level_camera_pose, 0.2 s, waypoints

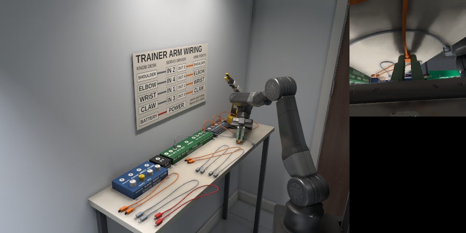R 343 622 1351, -25 71 -66, 94 0 -35, 11. Base. Camera 1463, 0 34 94, 100 1 0
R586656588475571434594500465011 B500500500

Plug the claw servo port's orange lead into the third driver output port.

R585651588476574437595504468000
